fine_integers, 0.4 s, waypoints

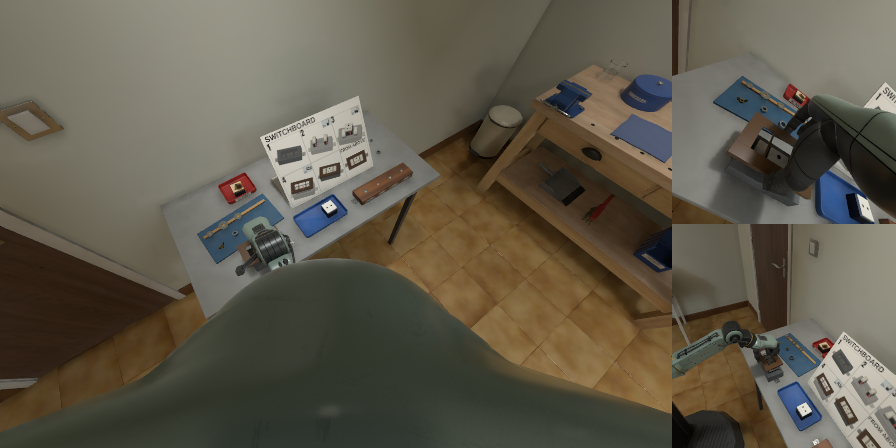R 466 244 87, 8 6 -99, 84 53 10, 55, tips 20 4 149, 20 102 150, 8 54 76, -14 51 67. Base. Camera 96 -2 875, 49 -2 -87, -3 -100 0
46641,24395,8705,14953,27126,1429,5516,1983,422,14863,2030,10247,14976,796,5449,7570,-1419,5137,6738,0,0,0

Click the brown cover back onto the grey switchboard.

47063,23152,6927,15123,27514,58,3957,2140,3749,14571,2324,6953,14474,798,5410,7600,-1422,5140,6730,5,-1,-2
